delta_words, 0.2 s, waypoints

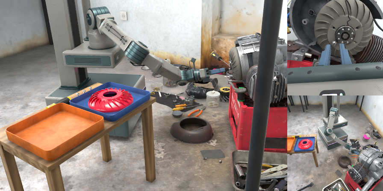R 392 584 1548, 97 -20 -13, -21 -43 -88, 20. Base. Camera 952, -2 42 91, 100 6 0

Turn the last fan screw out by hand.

R right 16 up 2 tipaway 0 B500500500
